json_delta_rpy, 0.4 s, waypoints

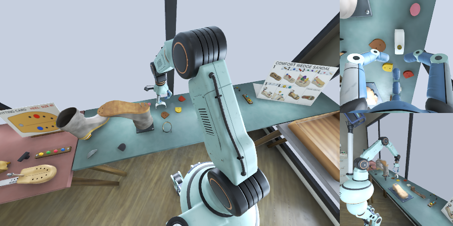R 539 38 102, -1 0 -100, 74 -68 0, 37, tips 0 -26 132, 23 13 132, -23 13 132. Base. Camera 37 183 717, 51 -21 -84, -38 -93 0

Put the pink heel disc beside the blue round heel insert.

{"arm": {"position": {"x": 72.0, "y": 89.6, "z": -60.7}, "rotation": {"roll": -0.1, "pitch": 0.1, "yaw": 2.5}, "thumb": {"thumb_x": 0.0, "thumb_y": -0.7, "thumb_z": 0.7}, "index": {"index_x": 0.1, "index_y": 0.4, "index_z": 0.7}, "middle": {"middle_x": -0.1, "middle_y": 0.5, "middle_z": 0.7}}, "base": {"forward": -0.1, "left": 0.1, "turn_left": 0.0}}
